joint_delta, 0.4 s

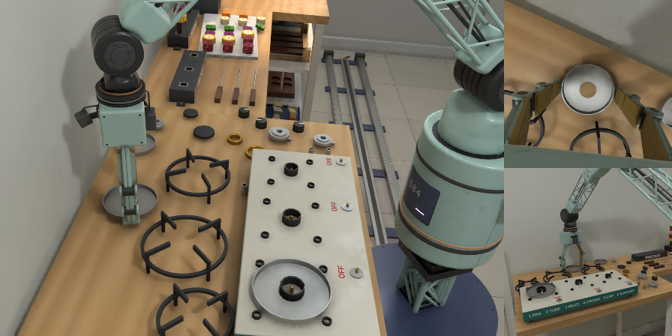R joints 1 45 89 0 45 6, 889 -18 23, 0 0 -100, -12 -99 0, 125. Torso joints 28. Base. Camera 972 871 743, -30 -75 -59, -94 32 7

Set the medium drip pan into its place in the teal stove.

R499500500500499501483
